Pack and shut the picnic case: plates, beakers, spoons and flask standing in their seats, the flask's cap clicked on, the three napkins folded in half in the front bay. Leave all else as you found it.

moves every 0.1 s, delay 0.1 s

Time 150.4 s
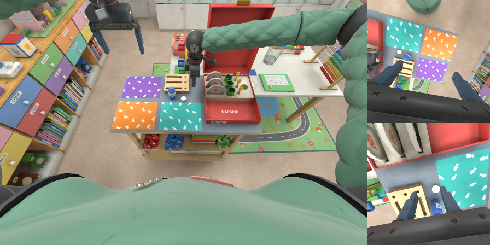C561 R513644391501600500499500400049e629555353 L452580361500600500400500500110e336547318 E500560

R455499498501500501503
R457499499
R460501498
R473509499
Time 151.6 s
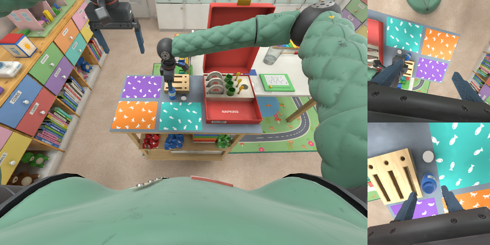C561 R485652391500600500499500400055e603560364 L452580361500600500400500500110e336546318 E500560

hold
R503498499
hold
R502499499
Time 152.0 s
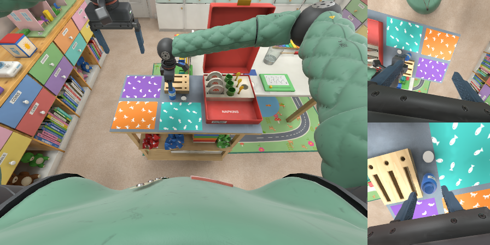C561 R485652391500600500499500400055e603560364 L452580361500600500400500500110e337546318 E500560

R501499499
hold
R501499499
R501503499
R501508499
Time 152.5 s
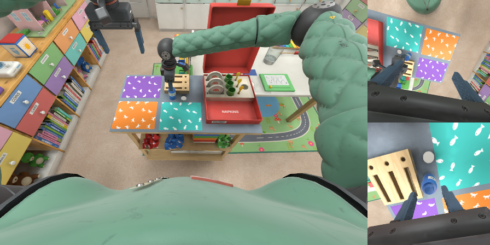C561 R485652391500600500499500400055e604560363 L452580361500600500400500500110e337546318 E500560

R501512498
R501515498
R501516499
R501516499
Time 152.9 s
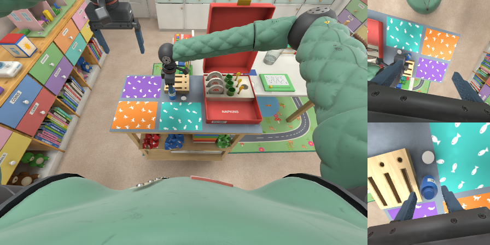C561 R485658390500600500499500400055e603563363 L452580361500600500400500500110e337546318 E500560

R500515498
R500515498
R501513499
R501509499
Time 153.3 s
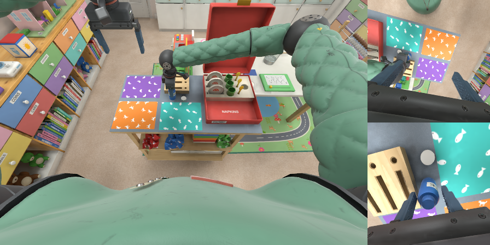C561 R485665390500600500499500400055e602568363 L452580361500600500400500500110e337546318 E500560

hold
hold
hold
hold
R501499499499500500496
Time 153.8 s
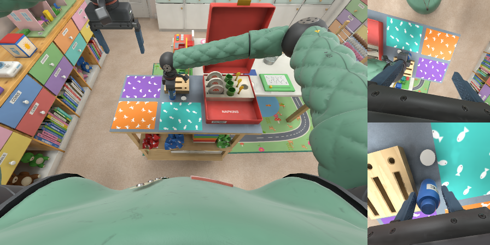C561 R485667390500600500499500400055e602570363 L452580361500600500400500500110e337546318 E500560

hold
hold
R500498499501500500496
hold
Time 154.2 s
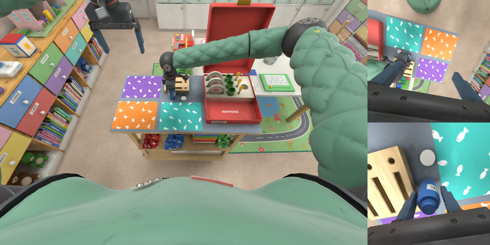C561 R485667390500600499499499400047e602570363 L452580361500600500400500500110e337546318 E500560

R501498499500499500496
R501499499
R501499499500500500496
hold
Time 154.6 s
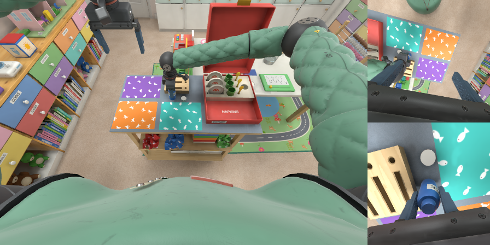C561 R485667390500600500500500400041e601570363 L452580361500600500400500500110e337546318 E500560

R501499499500500501496
hold
R501499499500500500496
hold
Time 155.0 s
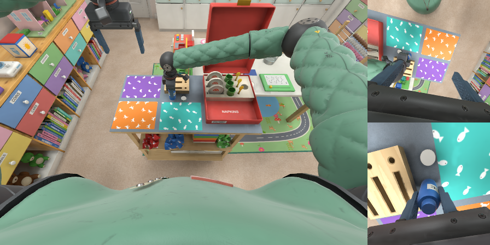C561 R485667390500600500500500400041e602570363 L452580361500600500400500500110e337546318 E500560

hold
R501493499e497498501
R501485499e496493502
R501475499e498488502
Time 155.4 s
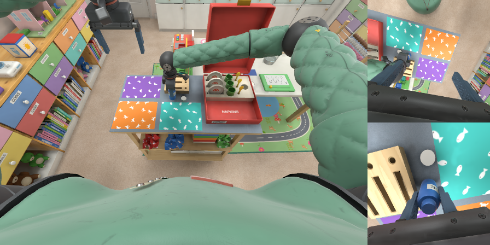C561 R485666390500600500500500400041e602569363 L452580361500600500400500500110e337546318 E500560

R501468499
R500462499
R501459499500501500500
R504458500
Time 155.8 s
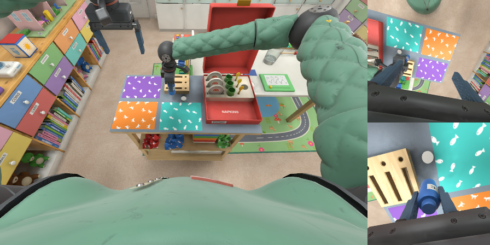C561 R485653390500600500500500400041e603562363 L452580361500600500400500500110e337546318 E500560

R508460500e506482499
R520468501e517484495
R534479503e526489491
R544490504e534495487
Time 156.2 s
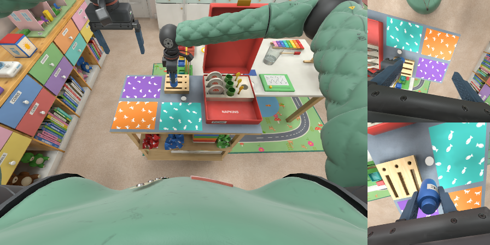C561 R491638391500600500499500400041e609553362 L452580361500600500400500500110e337546318 E500560

R549495505e535498485
R549498505
R549499506
R549499505
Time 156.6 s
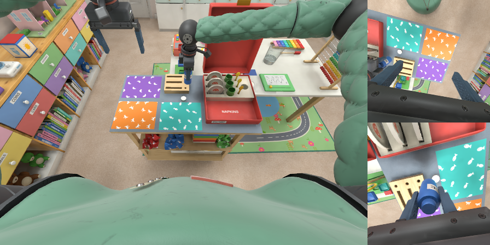C561 R511636394500600500499500400041e625551355 L452580361500600500400500500110e336546318 E500560

R547498505e531500482
R548499505e531499480
R550499505e531501479
R550500505e529502478
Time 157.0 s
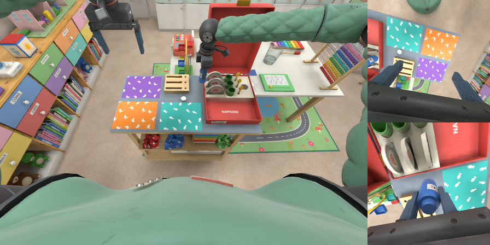C561 R531637396500600500499500400041e641550346 L452580361500600500400500500110e336546317 E500560

R548499505e525501480
R549498505e526502478
R548498505e523501479
R549499505e523501478
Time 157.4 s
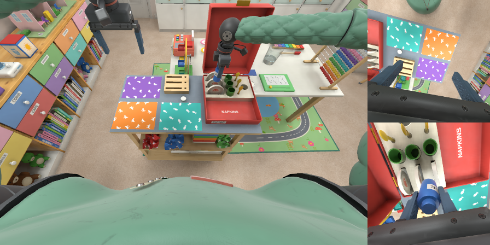C561 R552637399500600500499500400041e654550335 L452580361500600500400500500110e335546317 E500560

R548498505e522502478
R548498505e520503479
R548498505e518502479
R547499505e516503481
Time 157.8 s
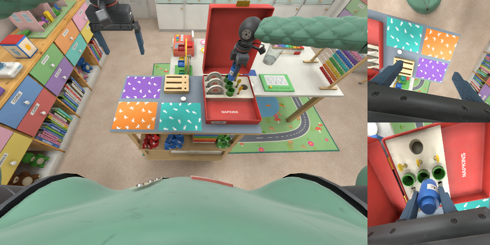C561 R572637402500600500499500400041e665551324 L452581361500600500400500500110e335546318 E500560

R547499505e515503481
R544499505e511501485
R537502504e508502489
R525509502
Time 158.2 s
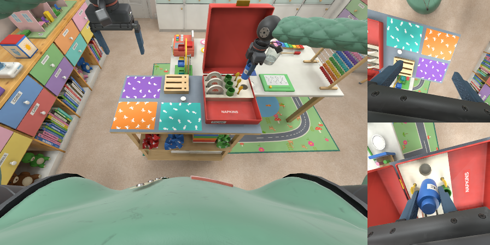C561 R591637404500600500499500400041e673550314 L452580361500600500400500500110e335546318 E500560

R515516501
R505521500
R501524499
R499524499
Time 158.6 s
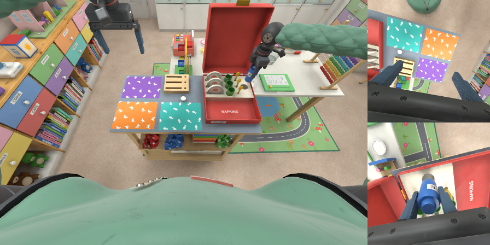C561 R597645405500600499499499400041e675552311 L452580361500600500400500500110e335546318 E500560

R499522499501500500500e492509511
R499517499
R499511499
R499505499
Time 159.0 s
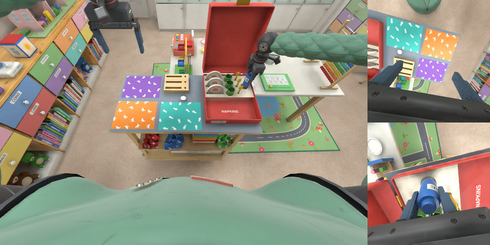C561 R597654405500600500499500400041e674555312 L452579361500600500400500500110e335546318 E500560

hold
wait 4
R498498498
hold
hold
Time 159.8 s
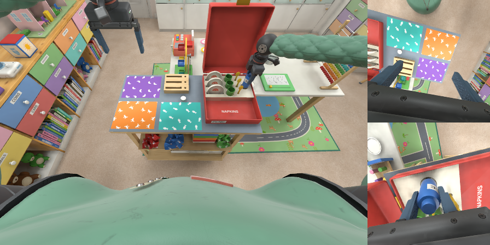C561 R597655405500600500499500400041e673556313 L452579361500600500400500500110e335546318 E500560

hold
R500500500
R500503501
R499505501
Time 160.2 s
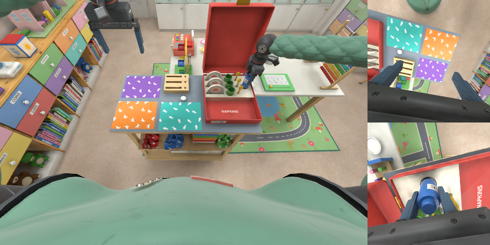C561 R597655405500600500499500400041e673556313 L452579361500600500400500500110e335546318 E500560

R499507500
R500508499
R500508499
R499507499
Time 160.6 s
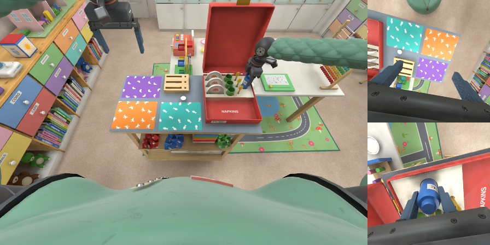C561 R597659405500600500499500400041e673558314 L452579361500600500400500500110e335546318 E500560

R499508499
R499508499
R499507499
R499503499
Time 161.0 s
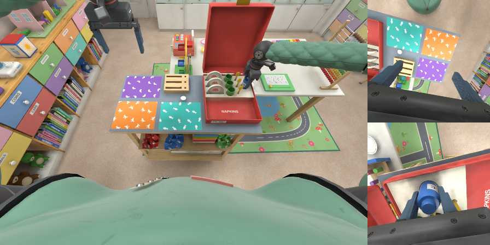C561 R597663405500600500499500400041e672560315 L452579361500600500400500500110e335546318 E500560

hold
hold
R500498499499500500510
R500498499499500500509
hold
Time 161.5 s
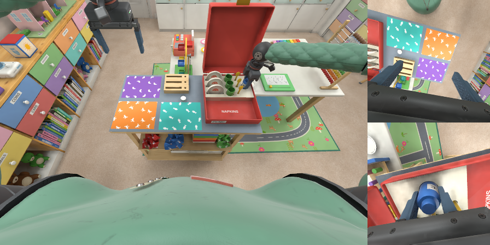C561 R597664405500600500499500400041e672560315 L452579361500600500400500500110e335546318 E500560

hold
hold
hold
hold
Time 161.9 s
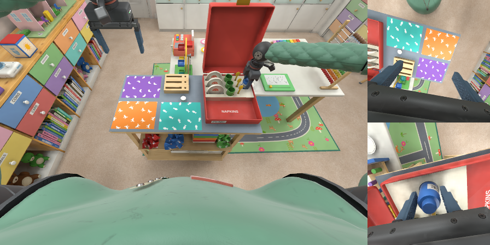C561 R597664405500600499499499400050e672560315 L452579361500600500400500500110e335546318 E500560

hold
hold
hold
hold
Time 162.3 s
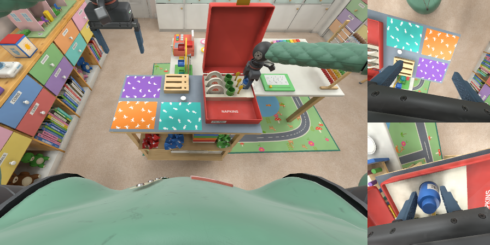C561 R597664405500600499499499400050e672560315 L452579361500600500400500500110e335546318 E500560

hold
hold
hold
R499493499
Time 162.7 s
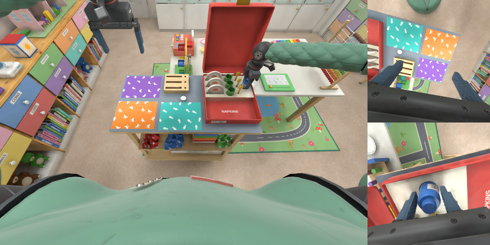C561 R597664405500600499499499400050e672560315 L452579361500600500400500500110e335546318 E500560

R499486499501499499500e498494503
R499478499e499491502
R499473498e499492502
R499471498e499492502
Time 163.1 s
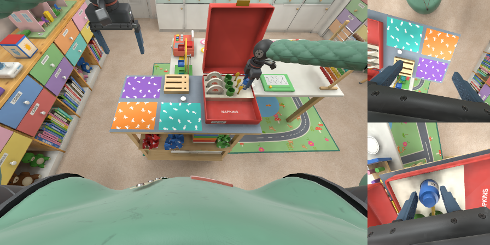C561 R597660405501600500500500400050e672558314 L452580361500600500400500500110e335546318 E500560

R499470499
R495471498500502500500
R488473497500505500500
R476483495500510500500
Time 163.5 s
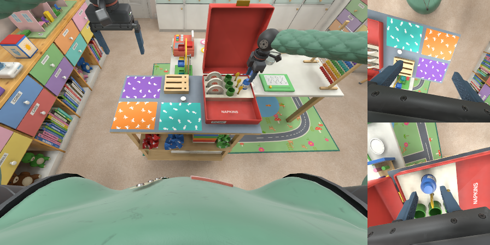C561 R596648405501600500499500400050e674554312 L452580361500600500400500500110e335546318 E500560

R467493492500514500500e487499518
R463499491500515500500e484500522
R462499491500516500500
R461499491500516500500
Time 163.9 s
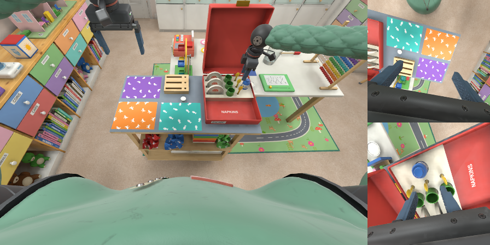C561 R584644403501600501481501402050e670552317 L452580361500600500400500500110e335546318 E500560

R462498491500516500500
R462500490500516500500
R463499491500516501500e480503522
R463499492500516501500e478503523
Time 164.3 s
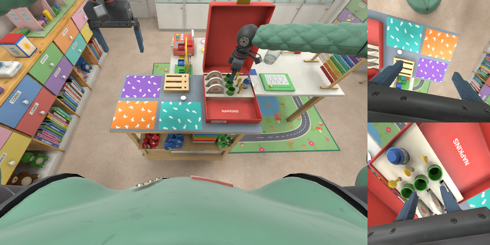C561 R568643399501600500458501409050e664552325 L452579361500600500400500500110e336545318 E500560

R463500491500516500500e476504524
R462501490500516500500
R462499491500516500500
R464499492500516500500
